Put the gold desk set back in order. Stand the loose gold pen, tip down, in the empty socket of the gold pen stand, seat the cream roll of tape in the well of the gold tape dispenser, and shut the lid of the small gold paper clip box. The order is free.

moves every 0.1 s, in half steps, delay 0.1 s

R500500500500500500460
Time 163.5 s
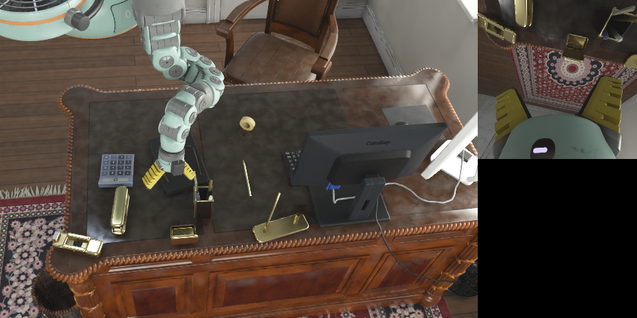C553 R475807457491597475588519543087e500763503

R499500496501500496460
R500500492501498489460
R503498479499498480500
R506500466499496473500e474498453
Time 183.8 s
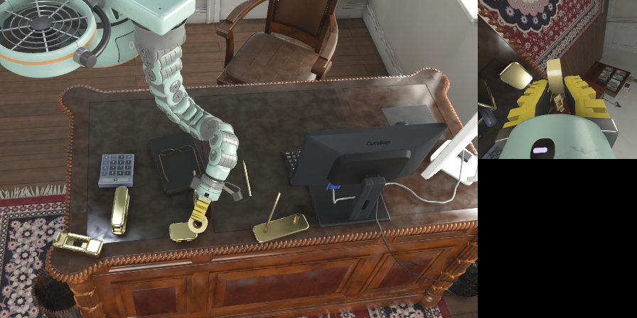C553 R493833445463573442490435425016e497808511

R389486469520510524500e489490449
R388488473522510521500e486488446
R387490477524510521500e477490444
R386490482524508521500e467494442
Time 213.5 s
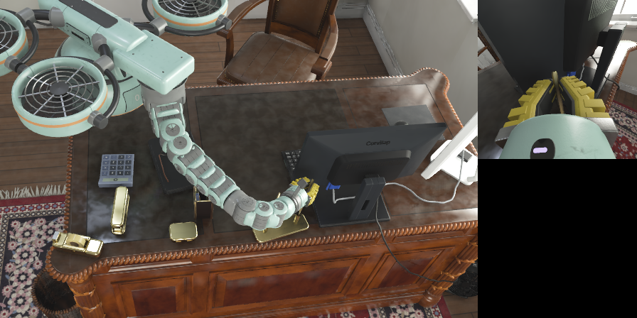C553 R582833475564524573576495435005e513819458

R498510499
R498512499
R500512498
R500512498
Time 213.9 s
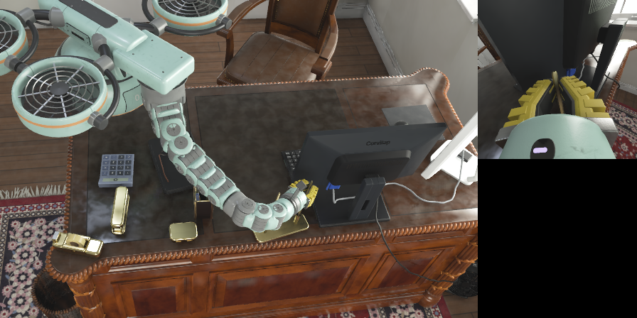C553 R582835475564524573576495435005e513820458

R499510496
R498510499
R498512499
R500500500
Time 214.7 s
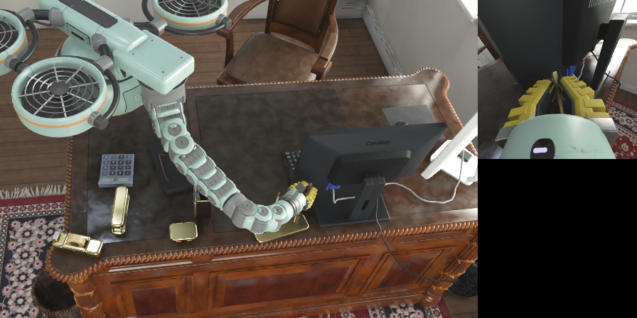C553 R581837474564524573576495435005e513821458

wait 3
R502502500
R500502502
hold
R497502503
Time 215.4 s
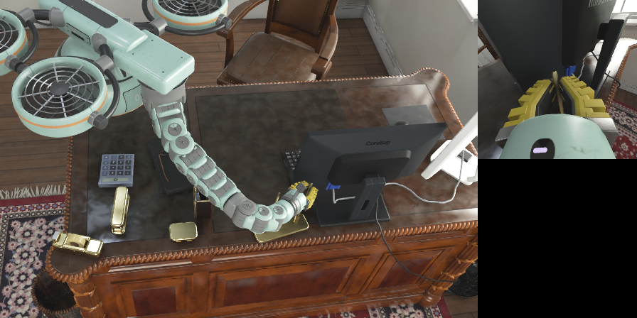C553 R582837475564524573576495435005e513821458

R496502501
R496500499500500500500
R495500497
R497500495
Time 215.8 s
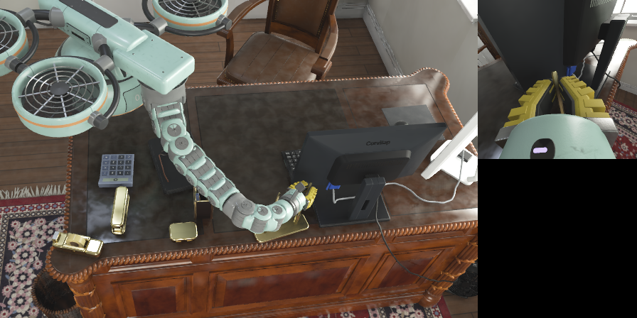C553 R581837475564524573576495435005e513822458

R500500492
hold
R503502497
R504502499
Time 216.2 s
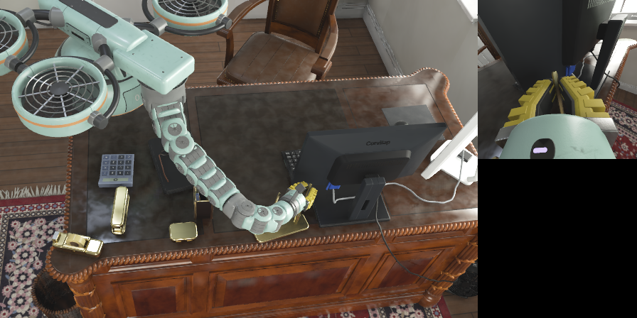C553 R581837474564524573576495435005e513820458

R504504501
R500504502
R498500500
R498502500
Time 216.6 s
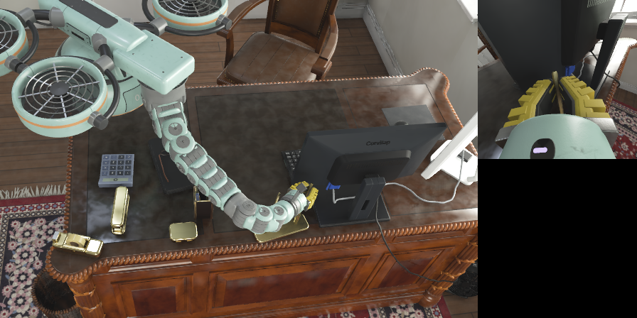C553 R582837474564524573576495435005e514820458

hold
hold
hold
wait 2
R499502502
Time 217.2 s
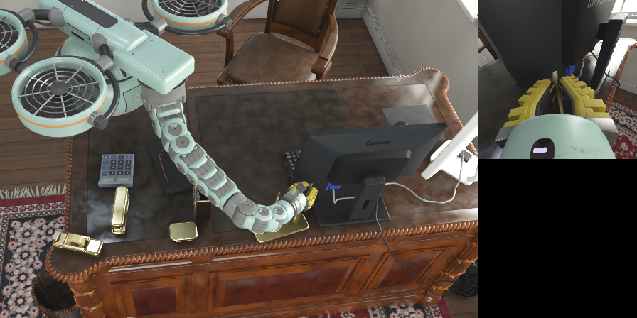C553 R582837474564524573576495435005e513820458

R497500505
R497502503
R498506500
R498510499
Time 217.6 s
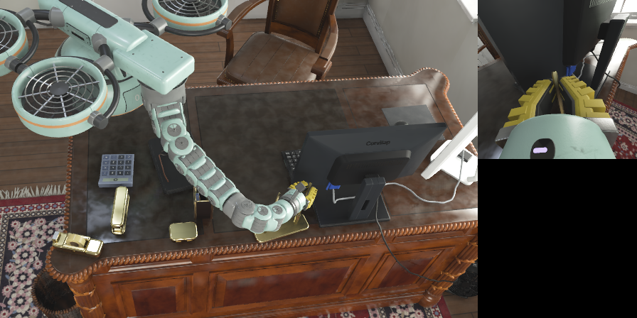C553 R581837475564524573576495435005e513821458

R498500500
hold
R498500500
hold
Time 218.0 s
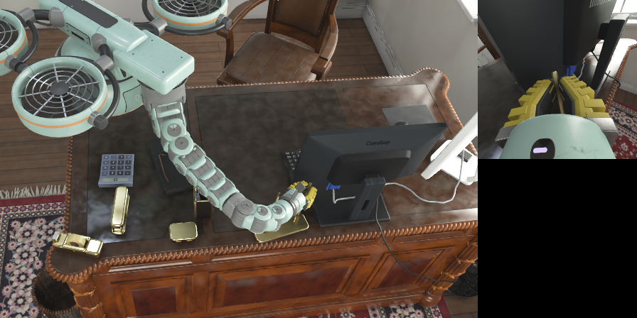C553 R581837475564524573576495435005e513821458

hold
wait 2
R500500502
hold
R503502503
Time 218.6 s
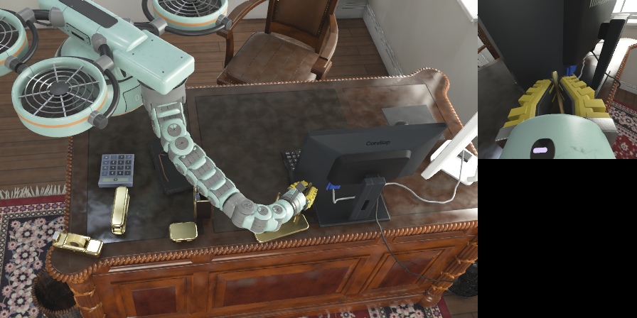C553 R581837475564524573576495435005e513821458

hold
R502502501
R500504498
R498506499
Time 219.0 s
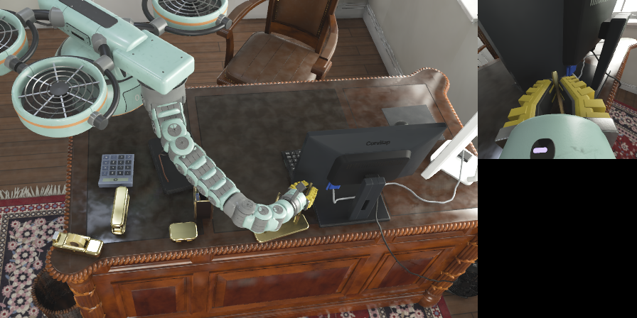C553 R582837475564524573576495435005e513822459

R497508497
R497510497
R499510496
R500512498
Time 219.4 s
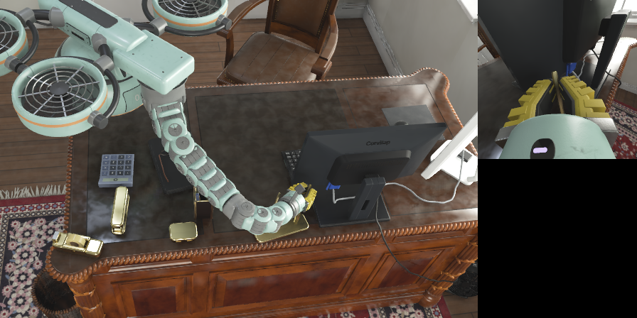C553 R581839474564524573576495435005e513822458

R500512498
R498512499
R497510497
R499510496
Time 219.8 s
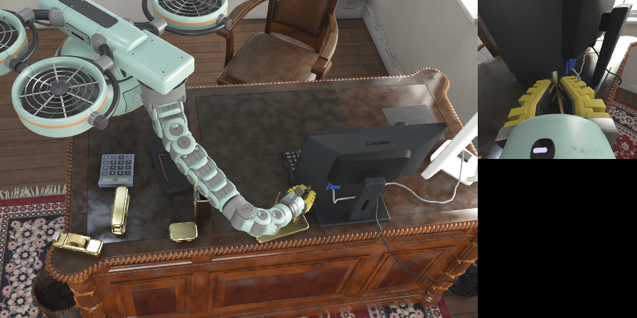C553 R581842474564524573576495435005e513823458

R500510498
R500500500
hold
hold
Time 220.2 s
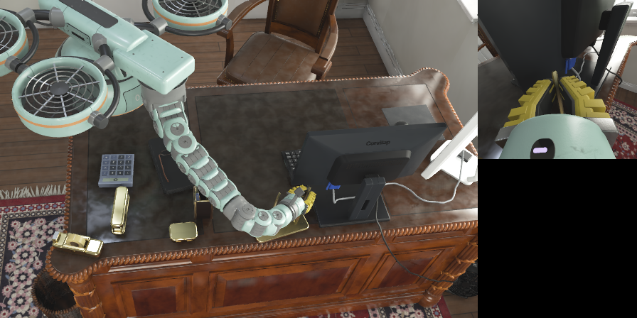C553 R581842474564524573576495435005e514823458

hold
hold
hold
R500500500500500500523
hold
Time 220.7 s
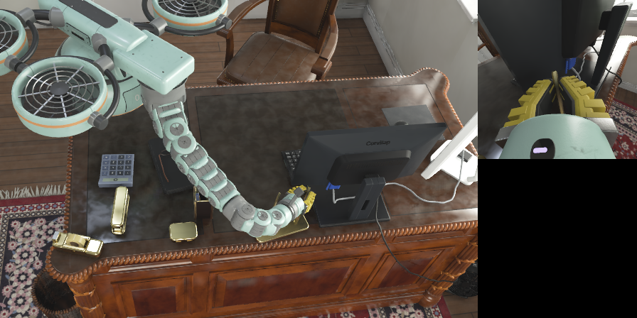C553 R581842474564524573576495435005e513823458

hold
hold
hold
hold
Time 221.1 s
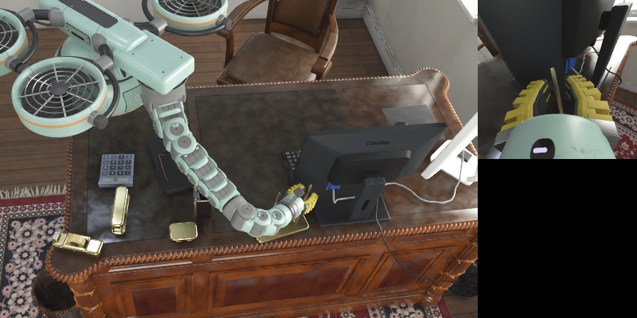C553 R581842474564524573576495435030e513823458

R498498499
R491488490
R484476479
R478456469
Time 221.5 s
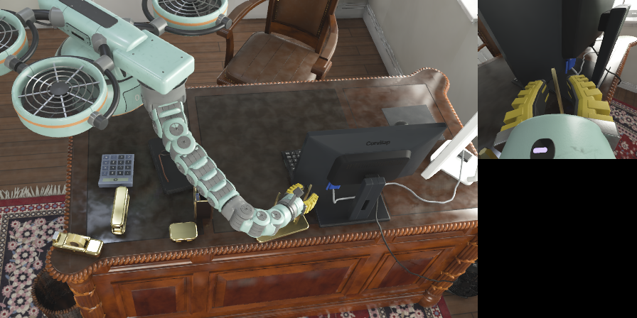C553 R580840473564524573576495435031e513822458

R472440462
R468428457
R468422457500500500521
R471418466
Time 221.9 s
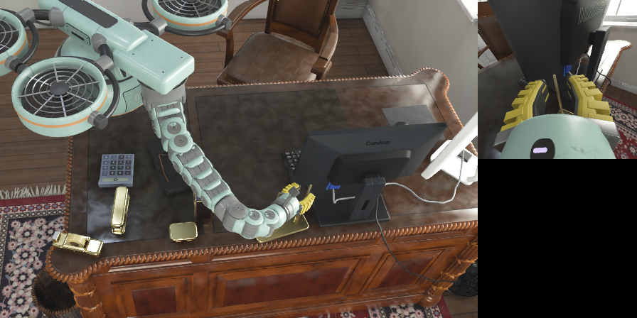C553 R574827464565524572575495434031e508815452

R475422475e480434478
R481436484
R487456491
R495478497
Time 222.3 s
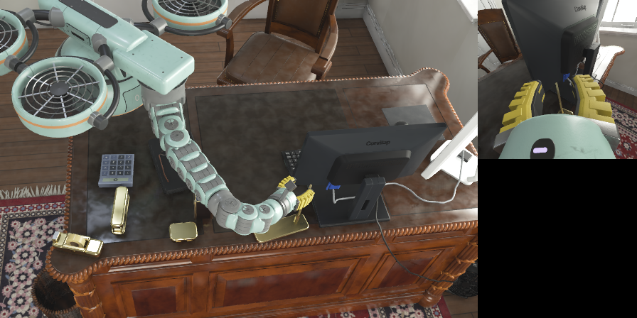C553 R569812459565524572575495434048e504802448

R498494500
hold
hold
hold
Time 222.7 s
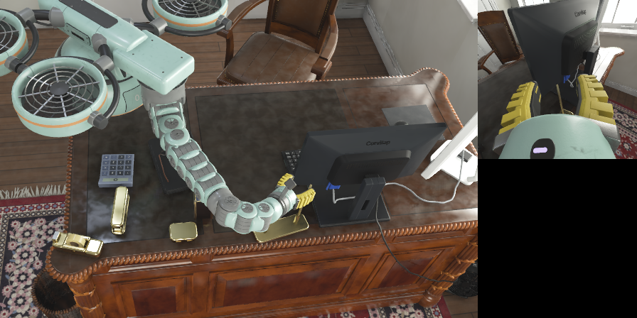C553 R569811459565524572575495434054e504800447

hold
hold
hold
hold
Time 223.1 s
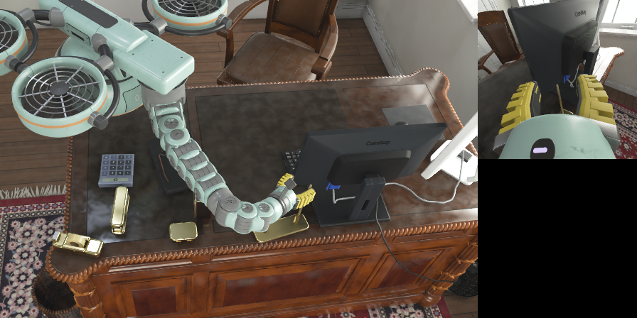C553 R569811459565524572575495434054e504800447

hold
hold
hold
hold
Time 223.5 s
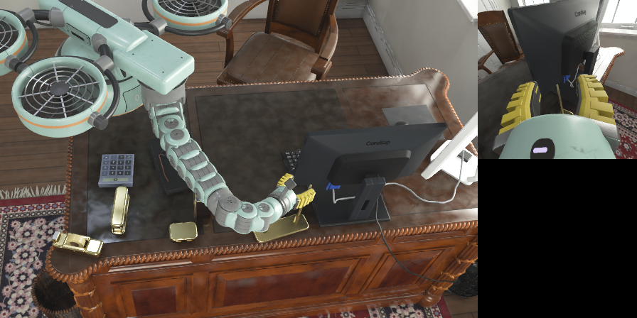C553 R569811459565524572575495434054e504800447

done
